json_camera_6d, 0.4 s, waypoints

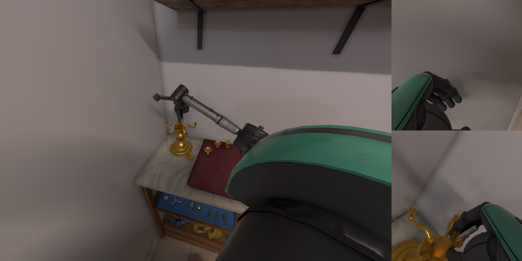R -91 -70 744, -4 76 65, -1 -65 76, 14, tips 14 33 124, 23 65 126, 5 60 124, -10 43 56, -22 42 51. L -355 542 290, -2 85 53, 68 40 -61, 39, tips 15 -20 124, 21 -74 125, 4 -74 126, -12 -75 122, -28 -76 109. Base. Head -46 34. Camera 602, 1 -82 -57
{"right": {"position": [-0.091, -0.070, 0.744], "rotation": [-0.999, -0.023, -0.037, -0.013, -0.654, 0.756], "gripper": 0.014, "thumb": [0.014, 0.033, 0.124], "index": [0.023, 0.065, 0.126], "middle": [0.005, 0.060, 0.124], "ring": [-0.010, 0.043, 0.056], "little": [-0.022, 0.042, 0.051]}, "left": {"position": [-0.355, 0.542, 0.290], "rotation": [0.729, -0.348, 0.589, 0.684, 0.397, -0.612], "gripper": 0.039, "thumb": [0.015, -0.020, 0.124], "index": [0.021, -0.074, 0.125], "middle": [0.004, -0.074, 0.126], "ring": [-0.012, -0.075, 0.122], "little": [-0.028, -0.076, 0.109]}, "base": [0.000, 0.000, 0.000], "head": [-0.798, 0.595]}

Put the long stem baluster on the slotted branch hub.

{"right": {"position": [-0.091, -0.070, 0.744], "rotation": [-0.999, -0.022, -0.036, -0.013, -0.653, 0.757], "gripper": 0.041, "thumb": [0.014, 0.020, 0.124], "index": [0.024, 0.077, 0.125], "middle": [0.006, 0.076, 0.125], "ring": [-0.010, 0.041, 0.060], "little": [-0.021, 0.039, 0.055]}, "left": {"position": [-0.355, 0.542, 0.290], "rotation": [0.729, -0.348, 0.589, 0.684, 0.397, -0.612], "gripper": 0.039, "thumb": [0.015, -0.019, 0.124], "index": [0.021, -0.074, 0.125], "middle": [0.004, -0.074, 0.125], "ring": [-0.012, -0.075, 0.122], "little": [-0.027, -0.077, 0.109]}, "base": [0.000, 0.000, 0.000], "head": [-0.798, 0.595]}
